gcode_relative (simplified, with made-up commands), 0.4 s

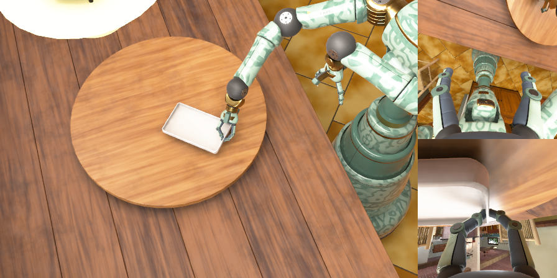R 574 -184 848, 53 37 -76, -57 82 1, 0, tips 0 -4 95, 0 4 96. L 358 -7 1183, 0 0 -100, 0 -100 0, 83, tips 0 50 96, 0 -49 97. Camera 973 506 2318, -21 -43 -88, -86 51 -4

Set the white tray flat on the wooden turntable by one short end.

T1 G91 G1 X0.4 Y-3.2 Z-10.1
T2 G91 G1 X0.0 Y0.5 Z0.3
